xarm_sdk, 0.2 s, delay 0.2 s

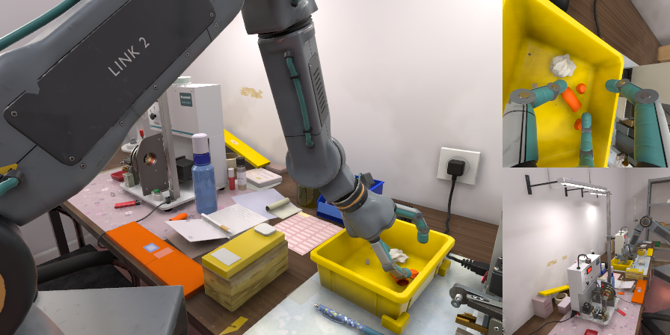R 555 325 57, 65 5 -75, 44 -84 33, 67, tips 0 -41 147, 36 20 147, -36 21 146. Camera 292 -183 406, -1 95 -32, 100 0 -5
arm.set_servo_cartesian([554.9, 324.9, 57.0, 156.6, -34.8, 41.6])
arm.set_gripper_position(399)
arm.move_thumb(0.0, -41.3, 146.5)
arm.move_index(35.7, 20.4, 146.6)
arm.move_middle(-36.0, 20.9, 146.3)

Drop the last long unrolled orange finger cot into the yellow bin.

arm.set_servo_cartesian([493.1, 355.7, 128.8, 156.6, -38.0, 43.9])
arm.set_gripper_position(320)
arm.move_thumb(0.0, -35.0, 146.5)
arm.move_index(29.8, 17.4, 146.6)
arm.move_middle(-30.6, 17.8, 146.4)
